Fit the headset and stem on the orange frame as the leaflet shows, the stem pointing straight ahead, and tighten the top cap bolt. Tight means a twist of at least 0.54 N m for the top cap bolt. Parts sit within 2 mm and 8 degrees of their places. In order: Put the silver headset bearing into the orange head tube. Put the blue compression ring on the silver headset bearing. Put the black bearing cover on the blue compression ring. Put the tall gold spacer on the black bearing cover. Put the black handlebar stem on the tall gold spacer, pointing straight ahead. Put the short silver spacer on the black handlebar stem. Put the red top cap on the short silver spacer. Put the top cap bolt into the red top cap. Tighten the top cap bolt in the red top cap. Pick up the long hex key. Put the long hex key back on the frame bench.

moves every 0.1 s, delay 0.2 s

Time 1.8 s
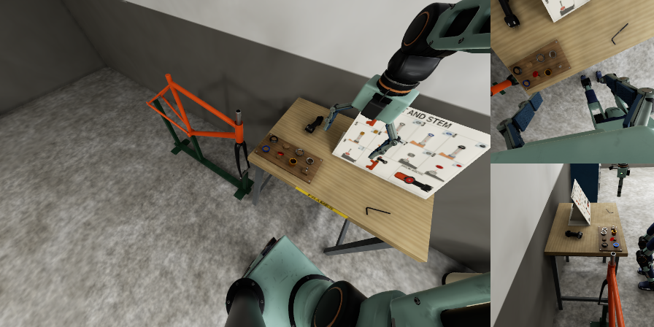C558 R580599331501600500568500427138e559502251

hold
B501502501
B503506504
B507512507
B510518511
B513523515
B515527517
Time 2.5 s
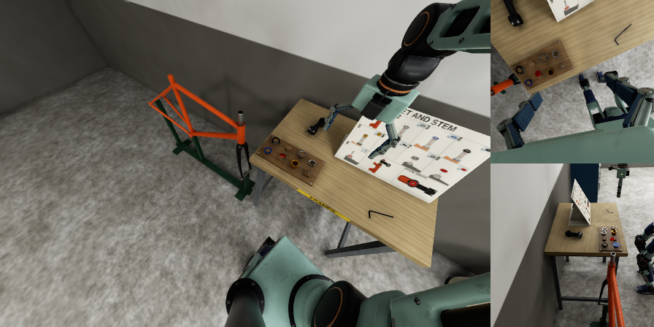C558 R580598332501600500568500427138e559502250

B518531520
B519534521
B520536522
B520536523
B520536523
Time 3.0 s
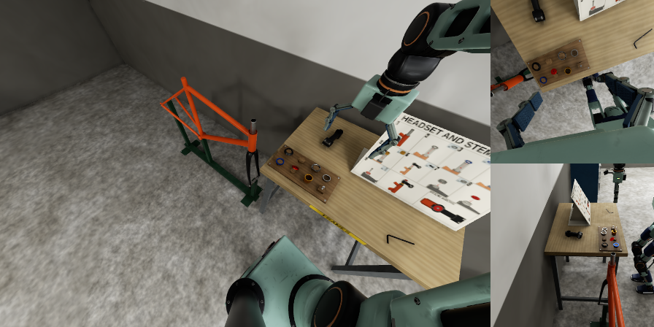C558 R580599331501600500568500427138e559502248

B519535522
B518532520
B516529518
B514525516
B511520513
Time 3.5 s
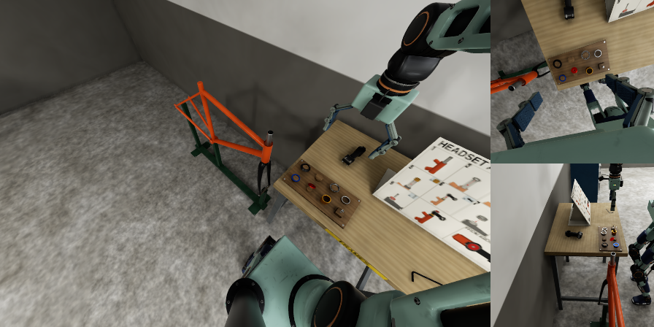C558 R580599331501600500568499427138e560502248

B508514509
B505508505
hold
hold
hold
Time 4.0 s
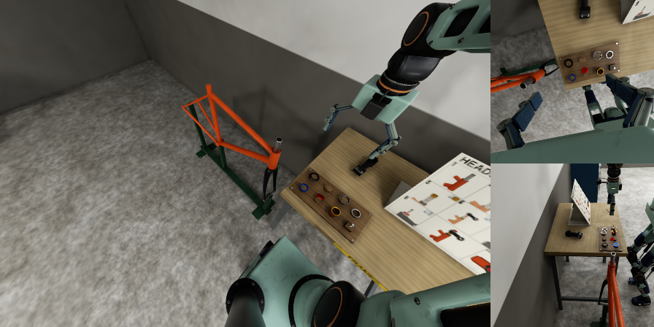C558 R580599331501600500568499427138e559502250

hold
hold
R507507494500493500460
R516516487500484500460
R524524480500476500460
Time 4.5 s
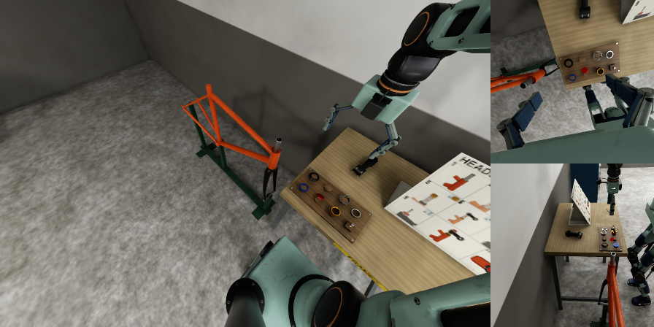C558 R580599331501600500569500428138e559502250

R529529476500469500460
R531533474500466500460
R529535475500466500460
R526538477500465500469
R523541480500465500500
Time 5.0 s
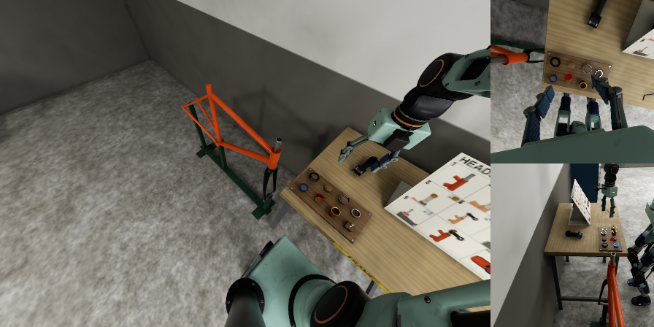C558 R594614320500600500596500472082e563502248

R520545483500465500500
R516547487500465499500
R510546491501465499500
R505542495500467499500
R503533497500473499500
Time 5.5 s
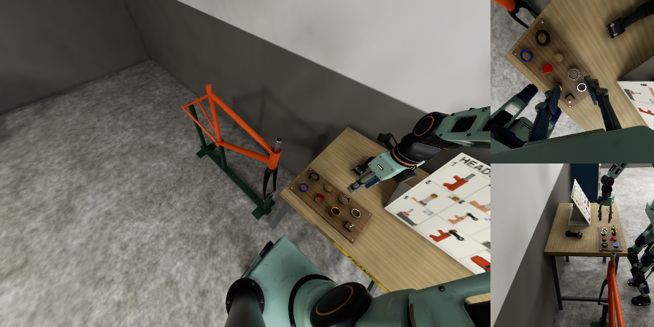C558 R605638310500600500593500536058e577507251

R501525499500481500500
R500516499500490500500
R500509500
R500503500
R500501500
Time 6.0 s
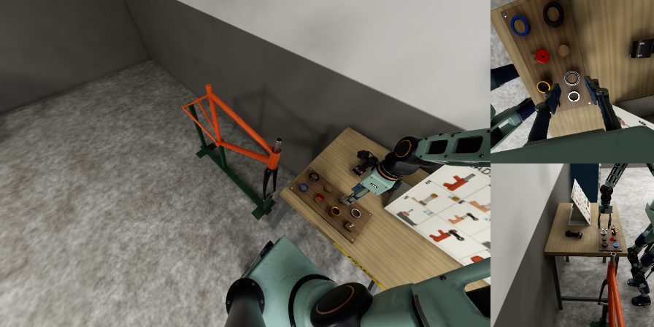C558 R606652309500600499574501568058e588515256

hold
hold
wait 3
R499513500
R498525501
R499524501
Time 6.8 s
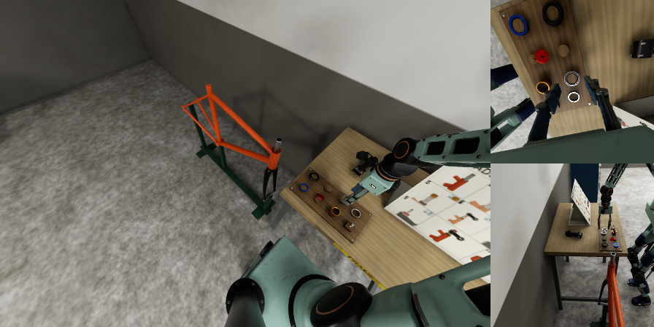C558 R606653309500600500574500567058e588515257

R500514500
R500507499
hold
hold
R500499500501500500474
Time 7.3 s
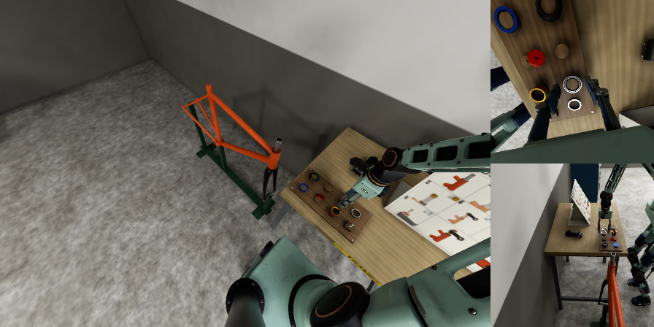C558 R605662309500600499574501567058e592520262

hold
hold
hold
hold
hold
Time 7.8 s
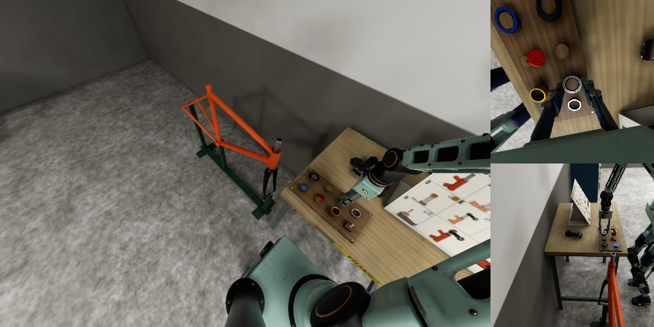C558 R605662309500600500574500567041e592519262

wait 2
R500493500
R499485501
R497474502
R494467506
R482461517
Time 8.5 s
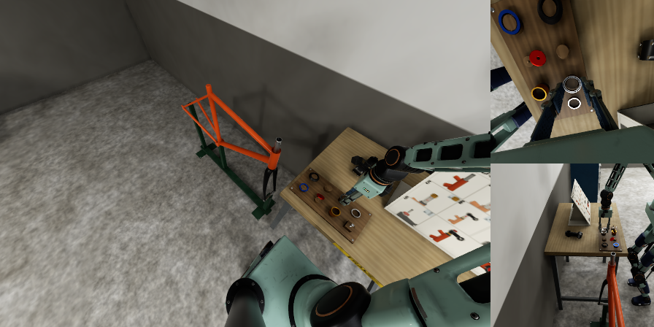C558 R605659310500600500574500567040e590518260

R470461528
R460469537
R455478541
R454483542
R454483543500499500500
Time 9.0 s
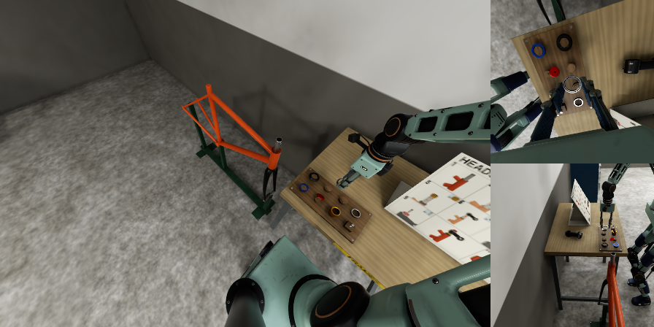C558 R593640321500600500574500567040e579510258

R454482543
R453482544
R454483543
R454483542
R454483542e488516528
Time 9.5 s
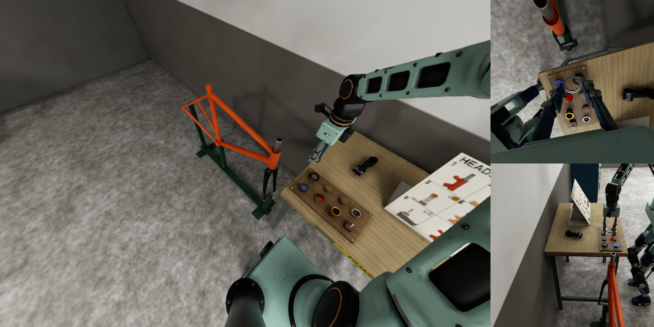C558 R568630344501600500574500568040e571513270

R455484541
R461491537
R469501529
R482512517
R492518507
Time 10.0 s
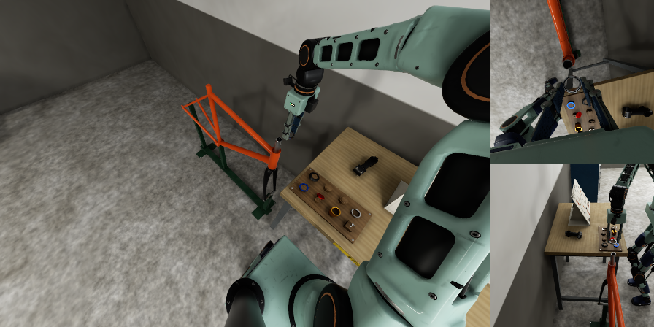C558 R544622366501600499574500568040e563522286

R499516502
R501510500
R501504500
hold
hold
